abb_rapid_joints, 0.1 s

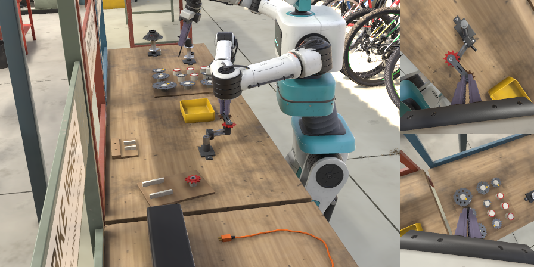R joints 101 68 -83 95 -100 93 -135, 526 -443 215, 32 -13 -94, -35 -94 2, 4. L joints 82 28 -80 122 -93 99 164, 336 73 97, 0 0 -100, 95 -32 0, 8. Torso joints 379. Base. Camera 346 1775 799, 4 -91 -42, -100 -4 -2
T_ROB_R: MoveAbsJ [101.0,68.5,-83.4,94.6,-99.7,92.9,-135.4], vmax, fine, tool0;
T_ROB_R: g_MoveTo 4.2;
T_ROB_L: MoveAbsJ [82.2,28.0,-79.9,121.9,-92.7,99.2,164.4], vmax, fine, tool0;
T_ROB_L: g_MoveTo 8.5;
Set_torso [379.3];
Set_base [0.0,0.0,0.0];

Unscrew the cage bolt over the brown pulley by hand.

T_ROB_R: MoveAbsJ [101.0,68.5,-83.4,94.6,-99.7,93.0,-135.4], vmax, fine, tool0;
T_ROB_R: g_MoveTo 0.4;
T_ROB_L: MoveAbsJ [82.2,27.9,-79.9,121.7,-92.7,99.2,164.8], vmax, fine, tool0;
T_ROB_L: g_MoveTo 23.5;
